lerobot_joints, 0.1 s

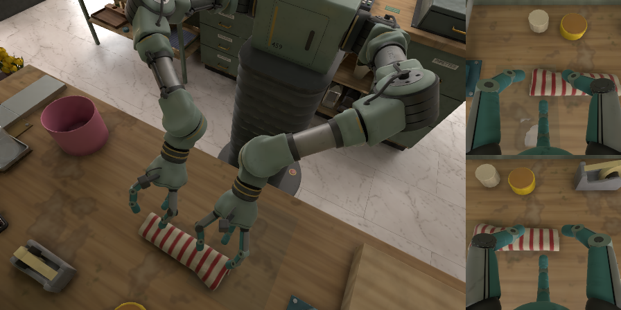R joints 106 13 -124 79 -128 57 7, 718 -80 1016, 65 0 -76, -38 -86 -33, 68, tips 0 -42 147, 36 21 146, -36 21 147. L joints 107 15 -127 81 -127 54 8, 718 98 1018, 65 0 -76, 38 -87 33, 68, tips 0 42 147, 36 -21 147, -37 -21 147. Torso joints 405. Base. Camera 849 154 1619, -52 -21 -83, -47 88 7
{"right_j1.pos": 105.6, "right_j2.pos": 13.3, "right_j3.pos": -124.3, "right_j4.pos": 79.2, "right_j5.pos": -128.1, "right_j6.pos": 57.1, "right_j7.pos": 7.4, "right_grip.pos": 48, "right_thumb_x.pos": 0.0, "right_thumb_y.pos": -42.5, "right_thumb_z.pos": 146.6, "right_index_x.pos": 36.1, "right_index_y.pos": 20.9, "right_index_z.pos": 146.3, "right_middle_x.pos": -36.2, "right_middle_y.pos": 21.1, "right_middle_z.pos": 146.5, "left_j1.pos": 107.1, "left_j2.pos": 15.2, "left_j3.pos": -126.7, "left_j4.pos": 81.0, "left_j5.pos": -127.4, "left_j6.pos": 54.3, "left_j7.pos": 8.4, "left_grip.pos": 48, "left_thumb_x.pos": 0.0, "left_thumb_y.pos": 42.5, "left_thumb_z.pos": 146.7, "left_index_x.pos": 36.0, "left_index_y.pos": -21.2, "left_index_z.pos": 147.0, "left_middle_x.pos": -36.7, "left_middle_y.pos": -21.1, "left_middle_z.pos": 146.7, "t1.pos": 405.5, "forward.pos": 0.0, "left.pos": 0.0, "turn_left.pos": 0.0}

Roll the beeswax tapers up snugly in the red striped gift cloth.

{"right_j1.pos": 112.6, "right_j2.pos": 18.2, "right_j3.pos": -124.9, "right_j4.pos": 89.4, "right_j5.pos": -119.0, "right_j6.pos": 61.4, "right_j7.pos": 2.3, "right_grip.pos": 49, "right_thumb_x.pos": 0.0, "right_thumb_y.pos": -42.9, "right_thumb_z.pos": 146.6, "right_index_x.pos": 36.8, "right_index_y.pos": 21.7, "right_index_z.pos": 146.2, "right_middle_x.pos": -36.9, "right_middle_y.pos": 21.8, "right_middle_z.pos": 146.4, "left_j1.pos": 113.8, "left_j2.pos": 20.6, "left_j3.pos": -126.4, "left_j4.pos": 91.0, "left_j5.pos": -118.2, "left_j6.pos": 58.9, "left_j7.pos": 2.1, "left_grip.pos": 49, "left_thumb_x.pos": 0.0, "left_thumb_y.pos": 43.5, "left_thumb_z.pos": 146.5, "left_index_x.pos": 36.8, "left_index_y.pos": -21.9, "left_index_z.pos": 147.1, "left_middle_x.pos": -37.6, "left_middle_y.pos": -21.7, "left_middle_z.pos": 146.6, "t1.pos": 406.0, "forward.pos": 0.0, "left.pos": -0.2, "turn_left.pos": 0.0}
